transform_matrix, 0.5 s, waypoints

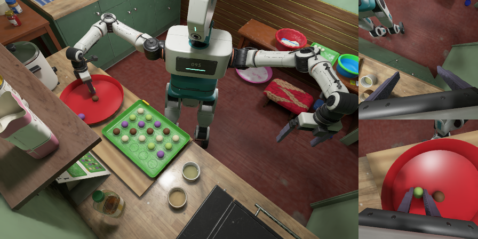R 195 -596 56, 0 -1 -100, 80 60 -1, 33. L 499 441 271, 0 0 -100, 0 100 0, 128. Base. Camera 918 -14 989, -53 -4 -85, -12 99 4
right matrix: -0.604 0.797 -0.003 0.195 0.797 0.604 -0.005 -0.596 -0.002 -0.005 -1.000 0.056; gripper: 0.033
left matrix: -1.000 0.000 0.000 0.499 0.000 1.000 0.000 0.441 0.000 0.000 -1.000 0.271; gripper: 0.128
base: 0.000 0.000 0.000

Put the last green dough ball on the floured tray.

right matrix: -0.626 0.780 -0.001 0.250 0.780 0.626 0.000 -0.542 0.001 -0.001 -1.000 0.111; gripper: 0.032
